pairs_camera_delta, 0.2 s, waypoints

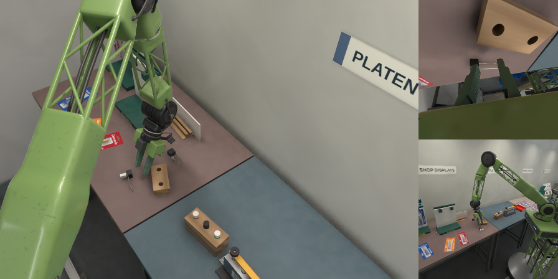R -238 107 1256, -32 85 41, 70 50 -51, 36. Base. Camera 1844, 1 -70 -72

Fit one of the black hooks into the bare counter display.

position x=-6 y=-7 z=+10 rotation rx=-4.7 ry=+3.4 rz=+14.7 | base forward=+0 left=+0 turn_left=+0.0
